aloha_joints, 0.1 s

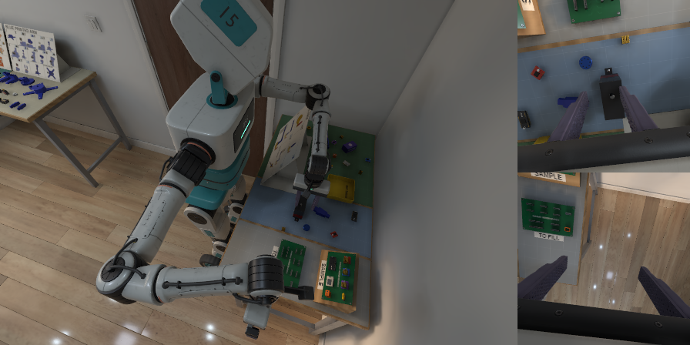R joints 145 87 -127 104 97 -106 17, 358 -483 264, 0 0 -100, 0 -100 0, 128. L joints 92 4 -102 86 92 -77 -8, 424 -47 100, 1 -1 -100, -100 1 -1, 56. Torso joints 394. Base. Camera 368 -598 971, -16 59 -79, 95 30 3
[1.599, 0.067, -1.789, 1.506, 1.605, -1.348, -0.143, 0.44, 2.525, 1.519, -2.218, 1.821, 1.692, -1.857, 0.304, 1.00, 0.394, 0.000, 0.000, 0.000]

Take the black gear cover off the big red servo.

[1.580, 0.131, -1.811, 1.599, 1.574, -1.328, -0.110, 0.44, 2.525, 1.520, -2.217, 1.821, 1.691, -1.857, 0.304, 1.00, 0.393, 0.000, 0.000, 0.000]
